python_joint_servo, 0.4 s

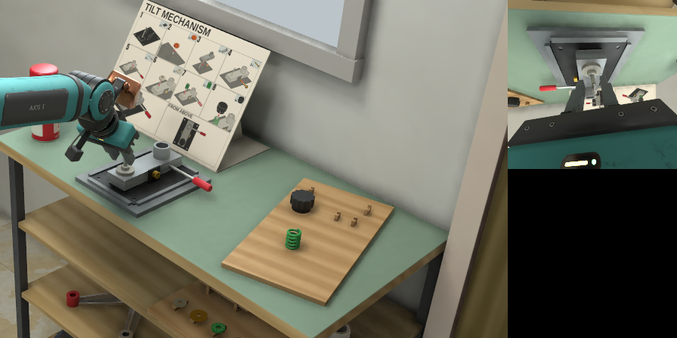R joints -8 -25 133 -1 38 0, 510 60 92, 56 7 -83, -14 99 -1, 28. Camera -688 -955 962, 75 44 -49, 55 -83 10
arm.servo_j([-0.136, -0.438, 2.313, -0.013, 0.665, 0.005])
arm.gripper.move(0.028)

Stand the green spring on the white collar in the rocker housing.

arm.servo_j([0.070, -0.473, 2.277, 0.052, 0.760, -0.094])
arm.gripper.move(0.034)
